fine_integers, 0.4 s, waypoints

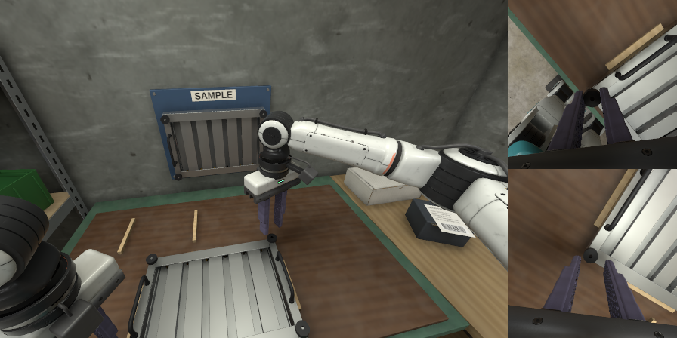R 504 -171 110, 0 -1 -100, -32 95 -1, 34. L 325 159 109, 0 1 -100, 83 -56 -1, 23. Base. Camera 156 -25 507, 82 -24 -52, -28 -96 0
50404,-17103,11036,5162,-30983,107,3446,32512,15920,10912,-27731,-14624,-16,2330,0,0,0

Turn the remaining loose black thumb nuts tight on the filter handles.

50402,-17117,11025,5162,-30985,104,3446,32156,15447,9715,-27860,-14546,-85,38,0,-4,-2
